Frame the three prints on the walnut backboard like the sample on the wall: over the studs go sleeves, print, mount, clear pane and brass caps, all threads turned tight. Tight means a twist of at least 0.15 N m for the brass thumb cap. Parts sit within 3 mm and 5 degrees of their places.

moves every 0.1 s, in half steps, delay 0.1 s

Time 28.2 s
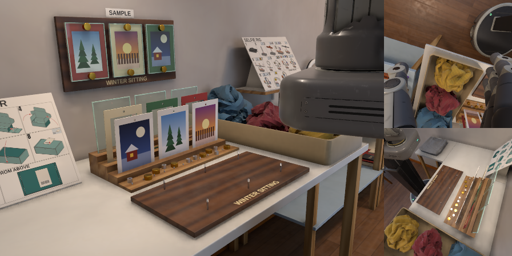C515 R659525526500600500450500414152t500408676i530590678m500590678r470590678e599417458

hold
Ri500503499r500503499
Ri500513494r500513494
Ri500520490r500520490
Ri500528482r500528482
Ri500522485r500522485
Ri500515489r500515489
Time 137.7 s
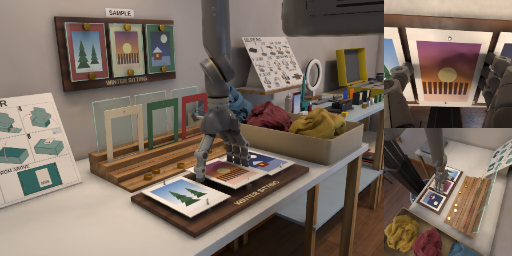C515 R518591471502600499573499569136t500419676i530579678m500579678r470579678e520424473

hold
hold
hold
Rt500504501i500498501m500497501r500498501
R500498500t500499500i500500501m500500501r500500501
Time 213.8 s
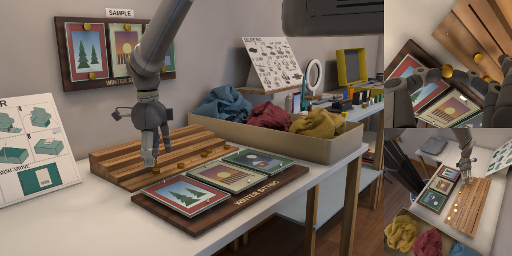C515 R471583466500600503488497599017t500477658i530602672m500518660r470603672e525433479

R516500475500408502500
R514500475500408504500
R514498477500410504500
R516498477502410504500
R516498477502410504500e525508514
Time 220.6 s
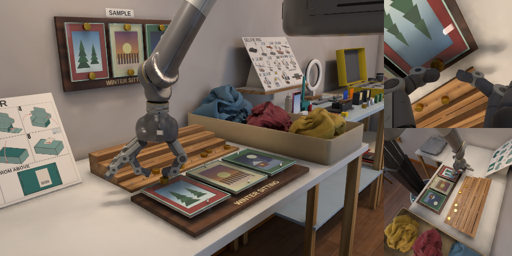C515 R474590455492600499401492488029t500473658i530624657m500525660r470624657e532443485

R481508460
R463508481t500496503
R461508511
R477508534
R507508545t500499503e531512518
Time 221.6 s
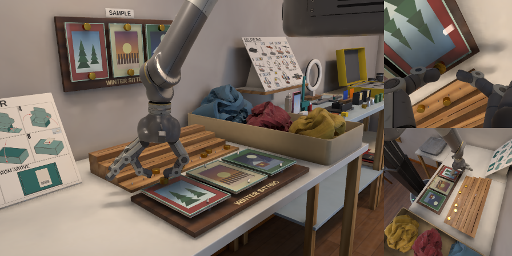C515 R474590453492600499401492488029t500473658i530624657m500525660r470624657e531442485

R463508483
R463508509e490518497
R477510534t500498502
R505510542
R534508533t500498502
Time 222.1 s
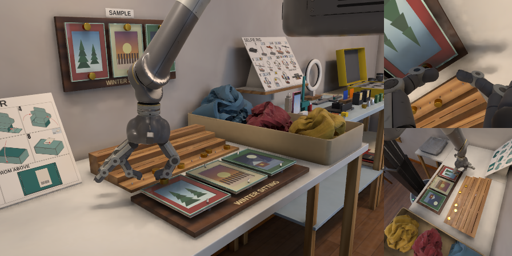C515 R468590455493600499401493488030t500472658i530624657m500525660r470624657e529444484

R544508507
R536508477
R511506461e494504498
R481508460e480516493
R465508481
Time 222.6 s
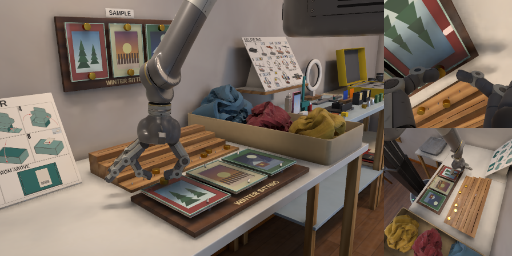C515 R473590451492600499401492488031t500471658i530624657m500525660r470624657e529443484

R461508511
R475508534
R505510546t500500502
R530508534t500500502
R544508507
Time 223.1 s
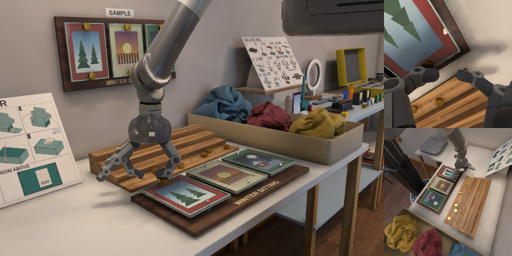C515 R470590457492600499401492488029t500474658i530624657m500525660r470624657e530443484

R536508479e514502507
R513506459t500495503e498508500
R489502465e484506493
R471496488t500495503
R489494509500498500500t500496502
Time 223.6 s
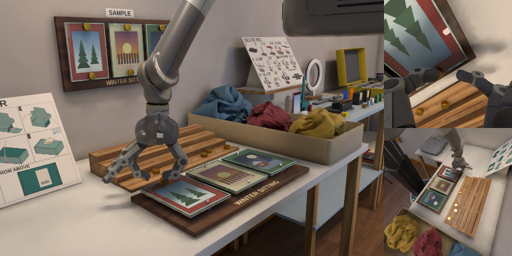C515 R471590451492600499401492488032t500471659i530624657m500525660r470624657e529443484

R535496521500492498500t500498501
R551500518500490498500t500501499
R527508510500490498500t500503498
R506516502500492498500
R498520500
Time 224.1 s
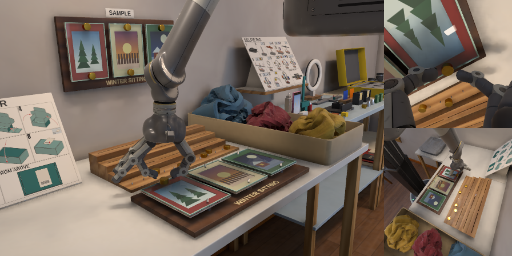C515 R478591455494600499402494480031t500471659i530624657m500525660r470624657e532442485

R500514500500498500500
hold
hold
hold
hold
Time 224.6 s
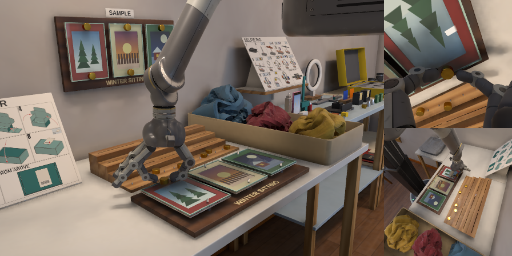C515 R478593455494600499402494479030t500472658i530624657m500525660r470624657e532444485

Rt500504500m500495500
hold
Rt500504500m500495500
Rt500504500m500495500
Rt500499500m500495500
Rt500501498m500496498
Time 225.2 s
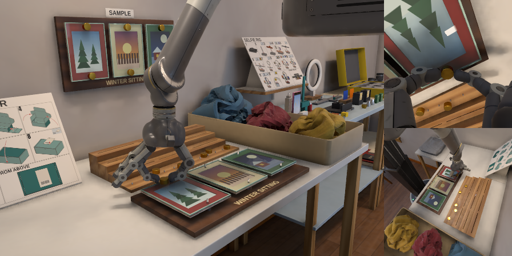C515 R478593455494600499402494479021t500475659i530624657m500519661r470624657e532444485

Rt500507495i500495505m500487492r500495505
Rt500513492i500493506m500480487r500493506
R502500500500502500500t500514493i500493506m500478487r500493506e508506505
R502500500500510500500t500515493i500492506m500478488r500490508
R502500500500524500500i500492506r500493505
R502502500500548500500i500492506
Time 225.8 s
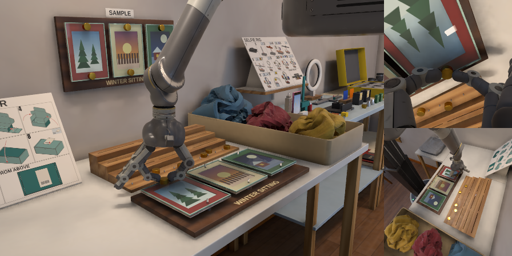C515 R478593455494600499401494485017t500477657i530616664m500518659r470613667e532444486

R502502500500570500500i500492505m500477487r500497502e500502500
R502502500500582500500i500492505
R502502500500584500500i500493504e494502498
R502502500500586500500i500492504
R502502500500586500500e496506500
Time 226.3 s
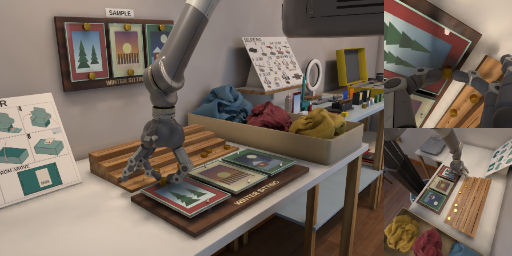C515 R478593455495600503415494552017t500477658i530604672m500518659r470606672e530444485

R502502500500586500500i500494503r500502499
R502502500500586500500i500494503e494504498
R502502500500586500500
R502502500500582500500e492500495
R502504500500554500500
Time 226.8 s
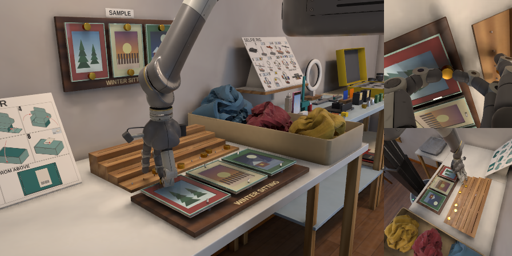C515 R478592455499600506480494598017t500478657i530595676m500518659r470608671e528444484

R502506500500520500500
Rt500511495i500501499m500480490
Rt500509496i500503498m500484492r500502499
Rt500506497i500506497m500487494r500503498
R504506500500508500500t500504498i500508496m500491496r500505497
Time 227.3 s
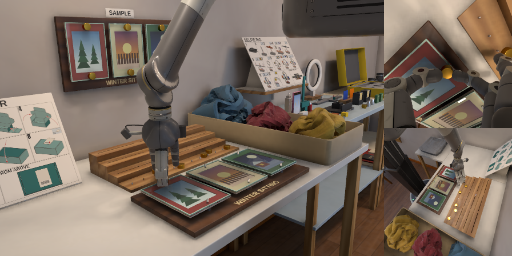C515 R478592455500600506497494600016t500478657i530597675m500518659r470609670e528444483

R504506500500520500500t500501500i500510495m500495498r500506496
R504506500500530500500i500511494m500496499r500507495e498508500
R504506500500538500500i500510494r500507495
R504506500500528500500i500508495r500505496
Ri500506496
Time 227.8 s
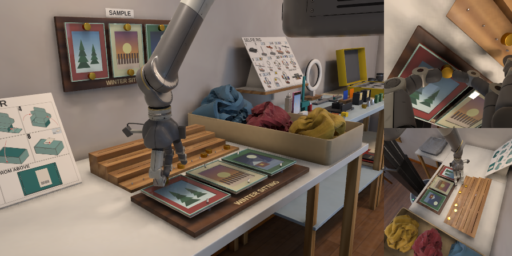C515 R479592455501600506522494597018t500477657i530612667m500518659r470617664e528444483

Ri500504497r500502498
R500506500
Rm500496499
Rt500501500i500500501m500498500
R500504500t500499500i500499501m500501500r500500501
Rt500498500m500502500
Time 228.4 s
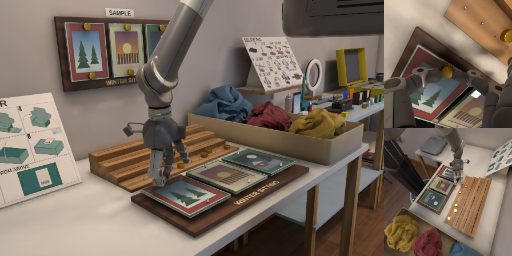C515 R479592455501600506523494597018t500477657i530615665m500518659r470619662e527444483

R500502500t500496500m500504500
Rt500496500
Rt500498500m500503500
Ri500505496m500503500r500504497
Rt500500501i500507494m500502501r500505495
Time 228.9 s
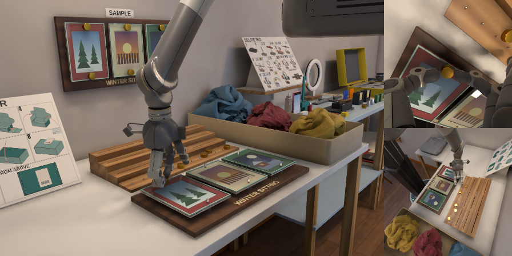C515 R479592455501600506522494597026t500473657i530615665m500522659r470618663e527444483

Rt500499501i500508493m500503501r500505495
R500494500500496500500i500506495r500505496
R500486500500488500500
R500488500498462498500i500502498e510494505
R500492500496430498500i500501499e517500509
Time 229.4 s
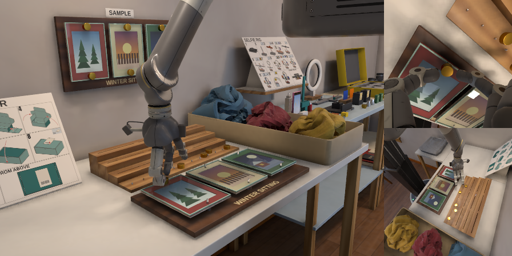C515 R479590455501600506508494600029t500473658i530624658m500525660r470625657e528443483

R500496500496414500500e521504512
R500500498498410500500
R500500500498410500500e515508509
R498500500498412500500
R500500500498414502500e514506507
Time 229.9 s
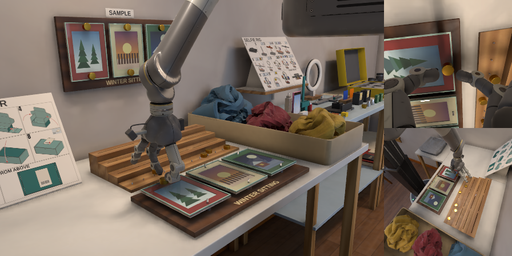C515 R478590455498600503430496571029t500472658i530625657m500525660r470625657e533444486

R500500500500414502500e514508507
R500500498500414502500
R498500500500414502500e514506507
R498502502502420504500
R500506500502440502500
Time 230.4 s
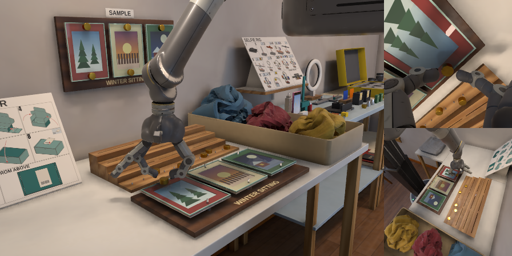C515 R478590455494600499400494497029t500472658i530625657m500525660r470625657e536445488

R502512498500462500500e502514502
R500514500500482502500
R500512500
R500506500
hold
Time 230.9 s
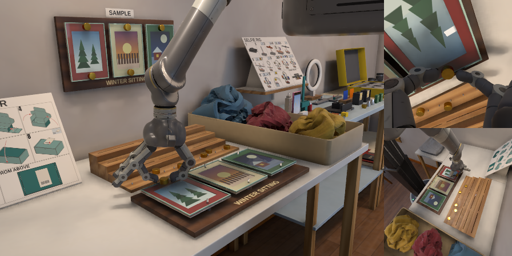C515 R478593455494600498402493479029t500472658i530625657m500525660r470625657e537448488

hold
hold
Rt500505500m500495500
hold
Rt500505500m500495500
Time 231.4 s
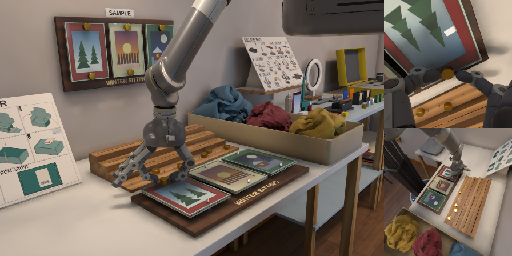C515 R478593455494600499402493479022t500476658i530625657m500521660r470625657e537448488

Rt500500501m500495500
Rt500499499m500498499
Rt500505497i500495504m500489495r500497503
Rt500511493i500493506m500481489r500493506
Rt500514492i500493506m500478486r500493506
R502500500500504498500t500513493i500492506m500480488r500492506
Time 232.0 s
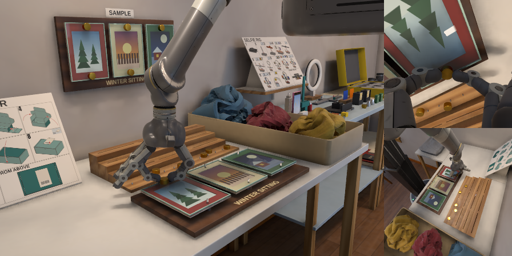C515 R478593455494600499402493479018t500477657i530619662m500518659r470619662e537448488

R502500500500512498500t500515493i500492506m500478488r500492506
R502500500500524500500i500492506r500492506
R502500502500542500500i500492505r500492505e500502500
R500500502500556500500i500492505r500492505
R500504502500560500500i500492505r500493504e500504500
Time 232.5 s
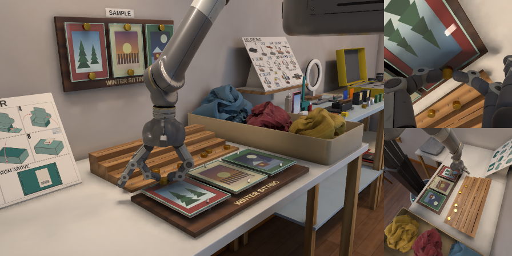C515 R478592455494600500401494509016t500478657i530607670m500518659r470607670e536447488

R502504502500554500500i500492505r500493504
R502504502500532500500i500492504r500494503
hold
Rm500477487r500496502
Ri500497501r500496502
Rt500509495i500498501m500484492r500498501
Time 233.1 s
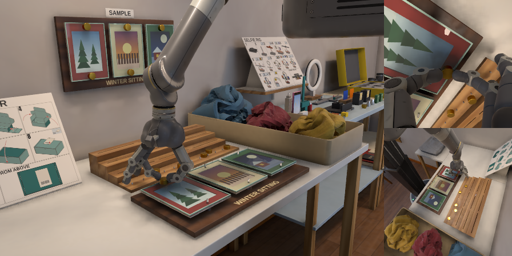C515 R478592455494600502406494533016t500478657i530596676m500518659r470598675e535447487

R502504504t500502499i500501500m500496498r500501499
R502502504t500499500m500501500
Rt500497500m500502500r500502499
R502500502t500496500m500504500
Rt500496500m500504500
hold
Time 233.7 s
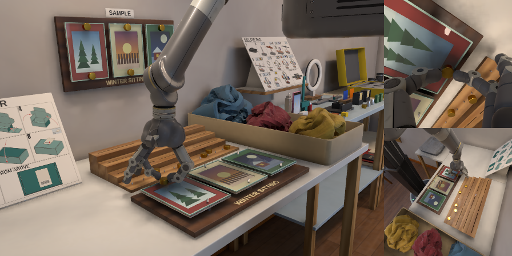C515 R478592455494600502406494534022t500476657i530598675m500521659r470600674e535447488

Ri500511494m500503500r500510494
Rt500499501i500516490m500502501r500516490
R498496500i500516490r500518488
R498488500t500500501i500515489r500514490
R500480502500506500500i500512491r500510492
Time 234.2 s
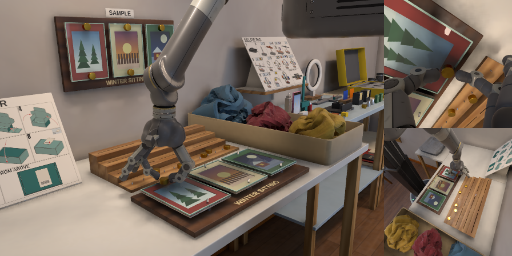C515 R478592455494600502406494534027t500473658i530613666m500524660r470615664e535446487

R499470510498522500500i500509493r500507495e508476501
R497466518498542500500e514476503
R492478527496564498500i500502498r500502498e506484500
R490492533496580498500r500501499e498490498
R489498539496590498500e492496495
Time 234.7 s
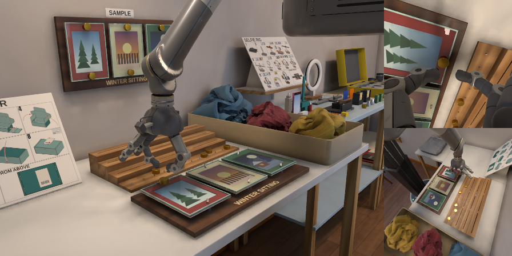C515 R477585460496600502427496568027t500474658i530624658m500524660r470624658e537441487

R489500539498594498500i500501499e492494495
R489498539498594500500e492494495
R489500539498592500500e488492493
R489500541500592498500e483492491
R489500541500594498500e483494491
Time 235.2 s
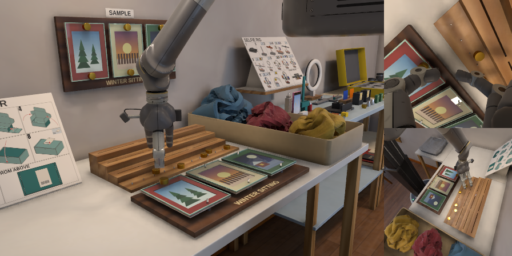C515 R474585471499600502509499600027t500474658i530624657m500524660r470625657e534439486

R489500541500592498500
R489500541502584498500
R487504547502570498500
R487512547502550500500
R491524539502526500500
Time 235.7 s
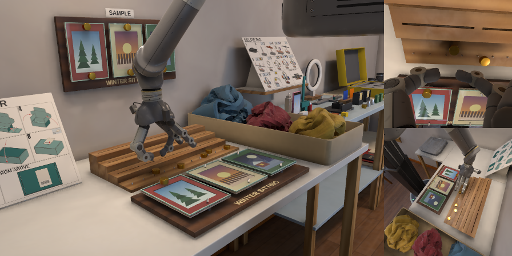C515 R470586484502600502577497563027t500474658i530624657m500524660r470625657e530440484

R494532528
R497530512500500500500
R500520502
R500510498
hold
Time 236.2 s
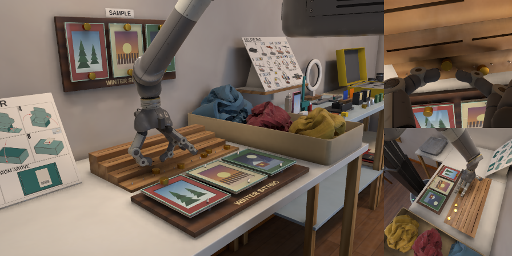C515 R469593488503600502582497558027t500474658i530624657m500524660r470625657e529446484

hold
R500504502
R500512502
R500520500
R500522500
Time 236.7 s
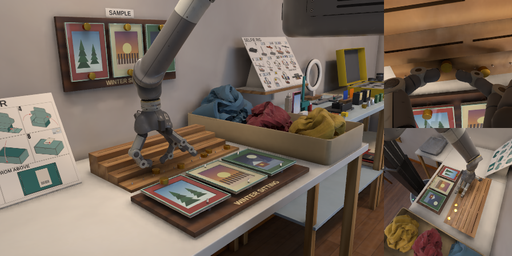C515 R469595489503600502582497558027t500474658i530624657m500524660r470625657e528448484

R500518500
R500512500
hold
R500502500
hold
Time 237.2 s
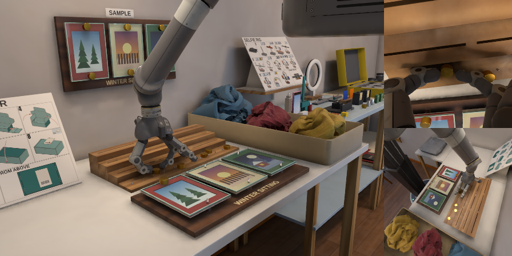C515 R469598489502600502582497558027t500474658i530624657m500524660r470625657e528451484

hold
Rt500504500m500496500
Rt500507500m500493500
Rt500502499i500498502m500497499r500497502
Rt500502500i500501500m500497500r500500501
Rt500499500
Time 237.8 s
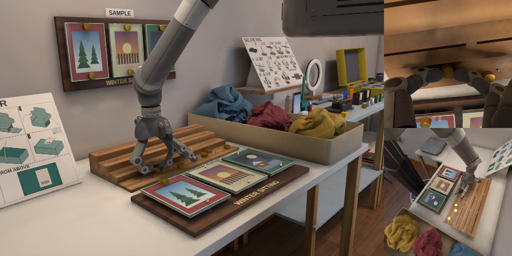C515 R469598489502600502582497558019t500477658i530624658m500520660r470623658e528451484

Rt500501499i500498502m500496498r500498502
Ri500493506m500496498r500493506
Rt500502499i500492507m500495498
Ri500492506m500496499r500492506
R500496500i500494505r500492506
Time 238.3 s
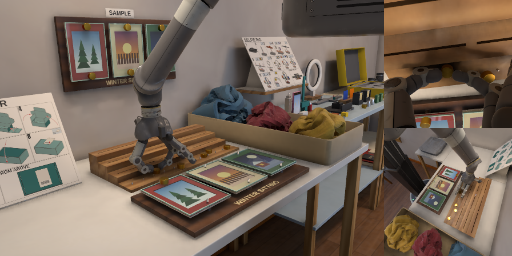C515 R469598489502600502582497558017t500477657i530617664m500518660r470617663e528451484

R500488500i500496503r500492506
R500470500t500503499i500495504m500496498r500492505
R500454498i500497502r500493504
R507446488
R516448473i500500499m500495498r500496502
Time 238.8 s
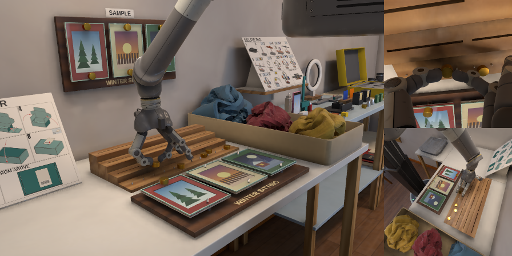C515 R470589487502600502582497558017t500478658i530609669m500518660r470606670e529442484

R530464450500502498500
R541480431500506498500e491450483
R546492417500512498500e484456479
R550496413500516498500
R553498412500518496500
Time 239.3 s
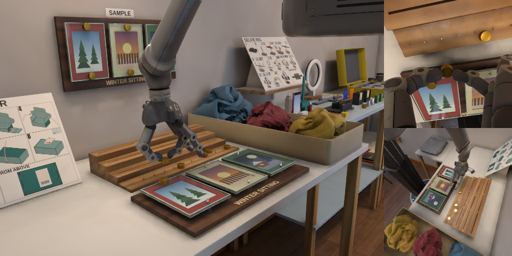C515 R481583468503600503586496551017t500478658i530606671m500518660r470603672e526428478

R553498412500518496500
R551498409500518496500
R551498411500520496500e457482457
R552498414500520496500e466488465
R552500414500520498500e474498474
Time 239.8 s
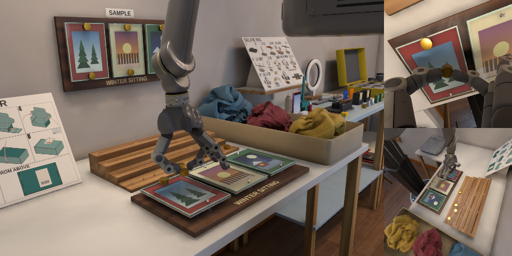C515 R496583444507600502594493534017t500478658i530606671m500518660r470603672e514421466

R550500415500520498500e481508487
R546498423500518496500e486516495
R532498444500512496500
R521500465500508498500
R509500483
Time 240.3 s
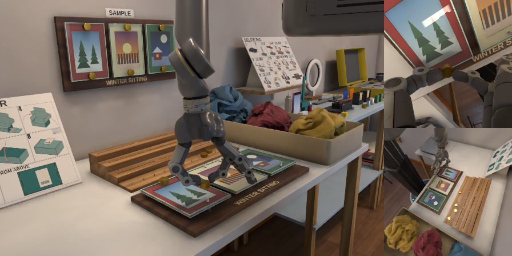C515 R506583426509600502597491521017t500478658i530606671m500518660r470603672e510424464

hold
hold
hold
R500510500500500502500
R500522500500500504500
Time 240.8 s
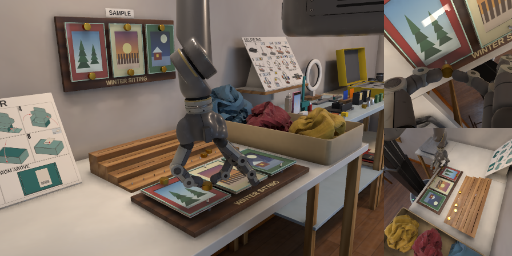C515 R507584425508600502598492520017t500478658i530606671m500518660r470603672e510425464

R502528502500500504500
R502528502
R500522500500500502500
R500514500
R500510500
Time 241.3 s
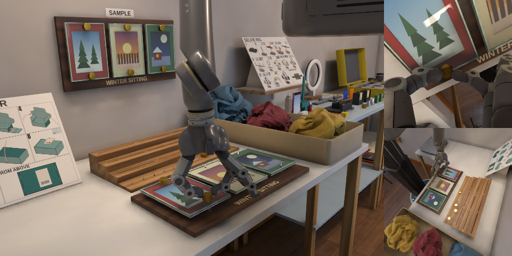C515 R507590425506600502598494521017t500478658i530606671m500518660r470603672e510433468

R500506500
R500502500
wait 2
Rt500501500i500503498m500497499
Rt500499500i500501500m500499500
Rt500498500m500502500
Rt500497500m500503500
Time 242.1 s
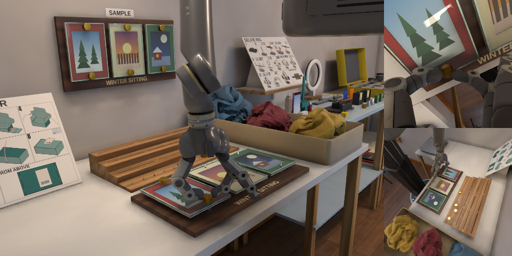C515 R507591425506600502598494521017t500477658i530606671m500518660r470603672e510434468

Rt500496500i500499500m500505500
Rt500495500i500505497m500507500r500506497
Rt500497500i500512492r500512492
Ri500513490r500516489
Ri500511491r500513490
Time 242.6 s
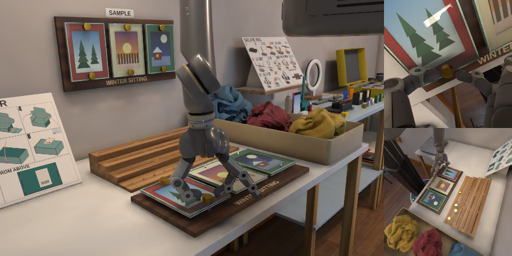C515 R507591425506600502598494521030t500473657i530614666m500525660r470614665e510434468

Ri500509492r500509493
Ri500509492r500506495
Ri500508493
R502494500i500508493
R504486500500500496500i500505496
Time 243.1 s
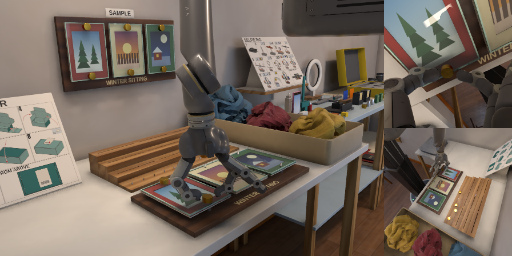C515 R507591425506600502598494521030t500472658i530623659m500526660r470624657e510433468

R512486505500500494500
R523494512
R525502514r500501500
R517510515
R513512511
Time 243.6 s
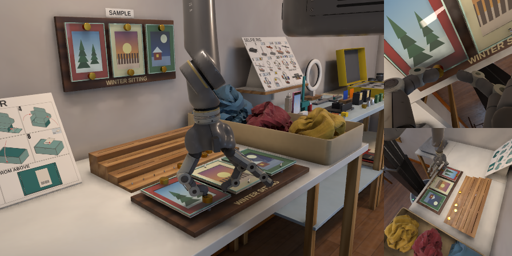C515 R512590428508600502597492521030t500472657i530624657m500526660r470625656e512431469

R523508508e522516524
R532506496t500500502e518520521
R528506476t500500502
R502506466t500500502
R474506468
